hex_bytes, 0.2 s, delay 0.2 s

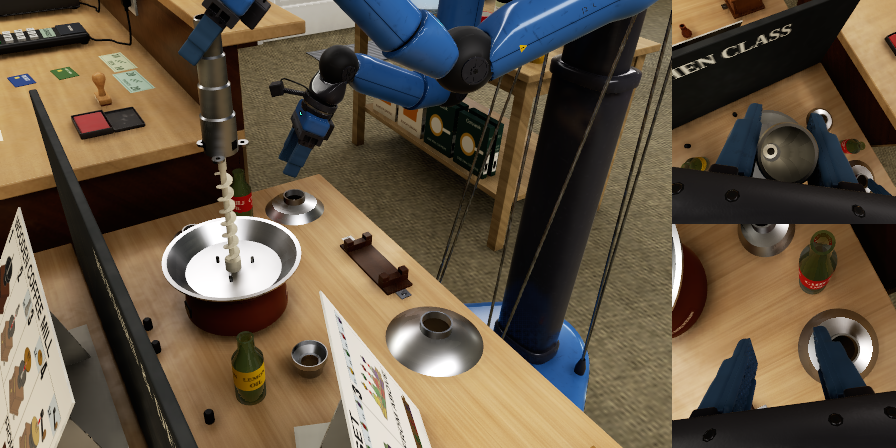R -91 605 1098, -45 89 -10, -22 0 98, 53. L -195 284 852, -64 77 7, 11 0 99, 40. Base. Camera 769, 0 57 82, 100 -1 0

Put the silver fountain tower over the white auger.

80080080080080080070F7438038E1800800800AE1800800800
